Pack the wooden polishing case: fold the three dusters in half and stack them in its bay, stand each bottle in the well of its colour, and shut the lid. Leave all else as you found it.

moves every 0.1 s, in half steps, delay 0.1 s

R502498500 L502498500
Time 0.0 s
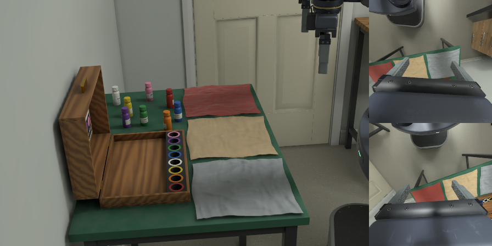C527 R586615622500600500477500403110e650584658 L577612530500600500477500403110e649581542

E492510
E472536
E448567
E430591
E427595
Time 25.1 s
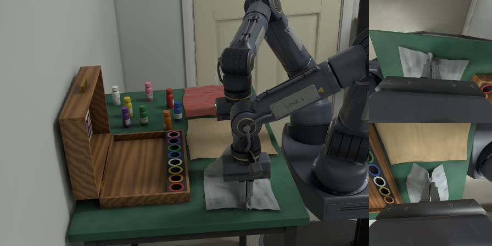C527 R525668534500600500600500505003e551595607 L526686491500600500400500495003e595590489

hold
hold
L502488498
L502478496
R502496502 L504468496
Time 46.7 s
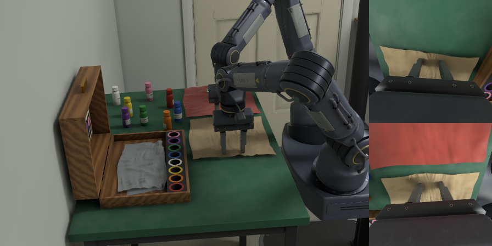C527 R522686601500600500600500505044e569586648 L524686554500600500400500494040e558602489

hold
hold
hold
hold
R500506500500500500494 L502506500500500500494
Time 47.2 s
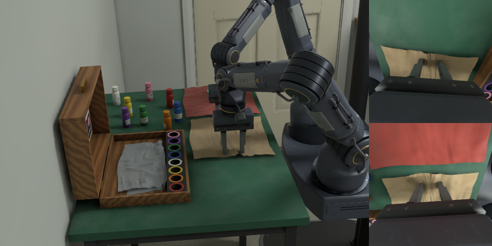C527 R522686601500600500600500505040e569586648 L524686554500600500400500494040e558602489

hold
hold
hold
hold
hold
R502506500500498500494 L500506500500500500494
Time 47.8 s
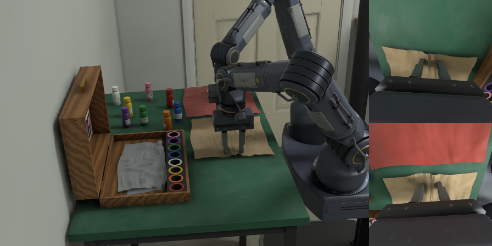C527 R522686601500600500600500505034e569586648 L524686554500600500400500494035e558602489

hold
hold
hold
hold
hold
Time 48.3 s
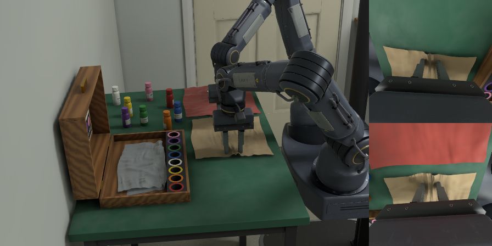C527 R522686601500600500600500506030e569586648 L524686554500600500400500494030e558602489

R502506502500500500494 L500506500500500500494
hold
hold
hold
hold
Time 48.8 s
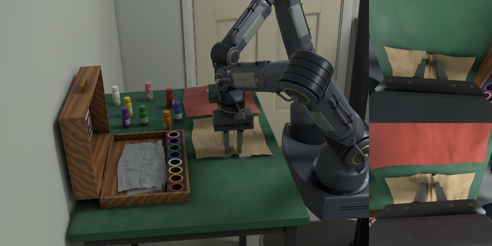C527 R522686601500600500600500505024e569586648 L523686554500600500400500494025e558602489

hold
R500506502500500500495 L502506498500500500494
hold
hold
hold
hold
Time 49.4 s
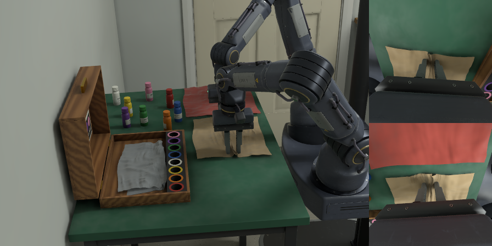C527 R522686601500600500600500505020e569586648 L523686554500600500400500494020e558602489

hold
R502504500500500502494 L502506500500500500495
hold
hold
hold
hold
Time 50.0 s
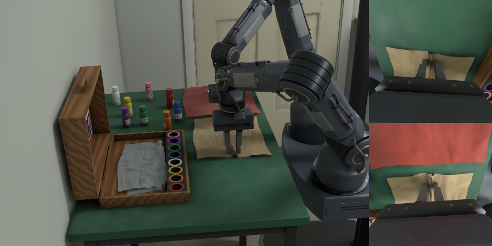C527 R522686601500600500600500505015e569586648 L523686554500600500400500494016e558602489

R502504500500500500500
R502504500500500500495 L502504498500500500494
hold
hold
hold
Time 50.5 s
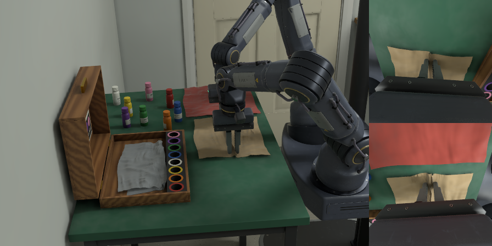C527 R522686601500600500600500505015e569586648 L524686554500600500400500494010e558602489

hold
hold
R500504500500500500497 L502504498500500500497
hold
hold
hold
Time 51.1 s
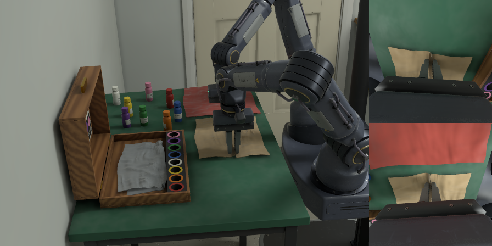C527 R522686601500600500600500505006e569586648 L524686554500600500400500494006e558602489

R500504502500500502495
hold
hold
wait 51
R500500500 L502500500
R500496500 L502496500
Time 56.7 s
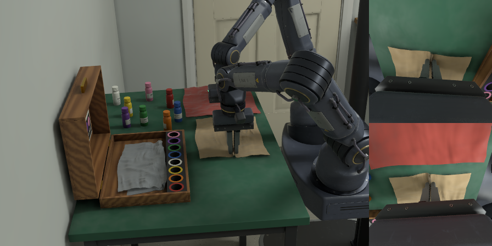C527 R522686601500600500600500505003e569586648 L524686554500600500400500494005e558602489

R500490500 L504492500500500500495
R500484500 L504486500
R500484498 L504482502
R500484498 L502482502
R502480500 L502480500
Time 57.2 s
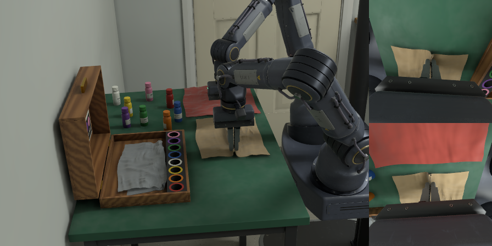C527 R521683601500600500600500505003e570585648 L524683554500600500400500494003e560601489

R502476500 L502476500
R502468500 L502468500
R502464500 L502464500
R502460502 L502460500
R502460502 L500460500e510496498
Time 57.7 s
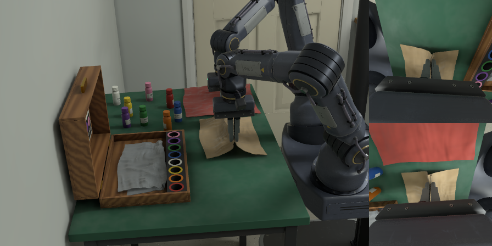C527 R521675601500600500600500505003e574585650 L524675554500600500400500494003e563599489

R502460500 L502460500
R500460498 L502460500
R500456498 L500456498500500502500
R500454498500500502500 L498454496
R498454494500500506500 L496454494500500504500
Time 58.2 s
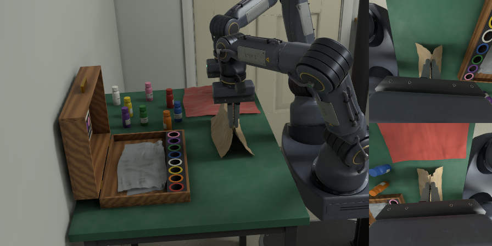C527 R521664601499600500600501505003e578584651 L524664554499600500400499495003e567596490

R494452492500500508500 L494454492500500508500
R493452488500500508500 L493452488500500510500
R489454483500500510500 L491454486499500512500
R483462479499500514500 L485460479497500514500
R477466473499500518500 L477466471497500516500
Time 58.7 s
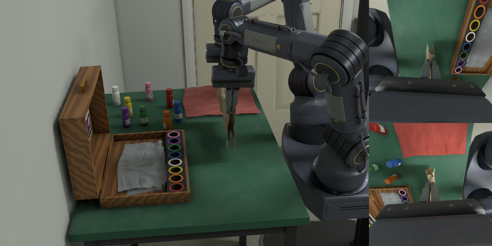C527 R519651598491600499599509505003e580584652 L521651551491600500401491495003e575593491

R472474467499500518500 L470472467499500518500e536492496
R466478462499500518500 L466478462499500520500e536494496
R462482460499500518500 L464484460499500520500e534492500
R462486460499500520500 L462486460499500518500e534492504
R462488460499500520500 L462488460499500518500
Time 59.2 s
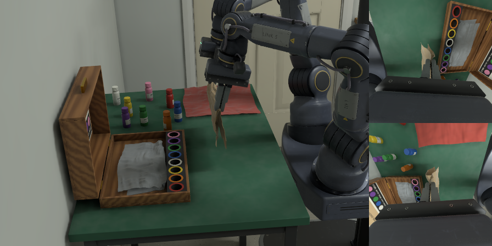C527 R509645588475597499597525505003e576584648 L512645541475597499403475495003e585590490

R462490460499500518500 L462488460499500518500
R460492460497500516500 L460490460497500518500
R462494460497500516500 L460494460497500518500
R468494466499500516500 L468496466499500514500
R475494475499500514500 L477496475499500512500
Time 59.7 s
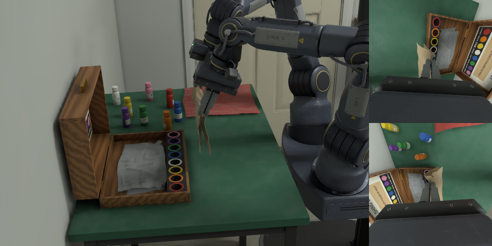C527 R499643577461592498592539505003e570584641 L501643530460592497408460495003e592589492

R487498487 L487496485
hold
hold
hold
hold
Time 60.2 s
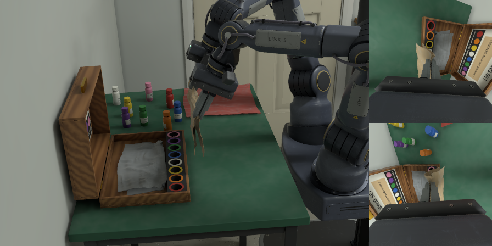C527 R496643574457590498590543505003e568585638 L498643527457590497410457496003e593588492

hold
hold
hold
hold
hold
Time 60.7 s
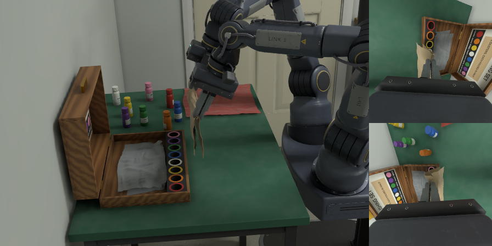C527 R496643574457590498590543505003e568585639 L498643527457590497410457496003e593588492

hold
hold
hold
hold
hold
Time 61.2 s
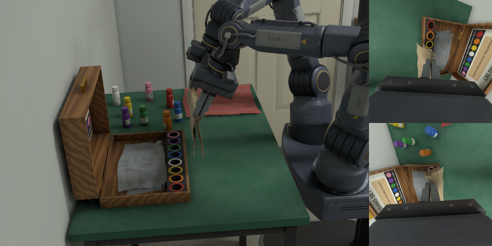C527 R496643574457590498590543505003e568585639 L498643527457590497410457496003e593588492

hold
hold
hold
hold
hold
R488498493500500502500 L490500496500500502500
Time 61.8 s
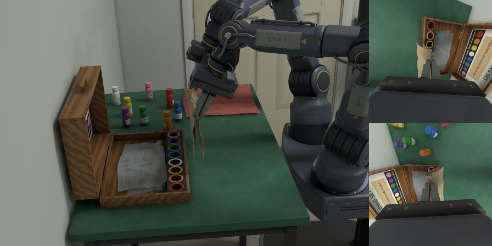C527 R496643574457590498590543505003e568585639 L498643527457590497410457496003e593588492

R475498487500500504500 L477500489500500506500
R465502480500500506500 L463502480500500506500
R459500478500500508500 L457502478500500508500
R455500478500500510500 L455504478500500508500
R453500478500500510500 L455504478500500508500
